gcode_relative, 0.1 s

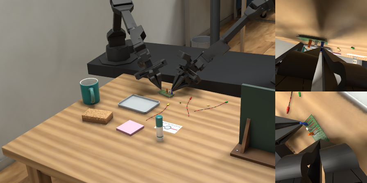R 400 -51 27, -1 42 -91, 71 -64 -30, 0. L 405 18 34, 69 -50 -52, 59 80 1, 4. Camera 1861 679 791, -78 -45 -43, -47 88 -7

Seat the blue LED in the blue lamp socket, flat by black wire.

T1 G91 G1 X0.0 Y0.0 Z0.0 A0.0 B0.0 C0.0 S0.4
T2 G91 G1 X-0.3 Y0.2 Z-0.9 A0.1 B0.3 C-0.1 S0.0
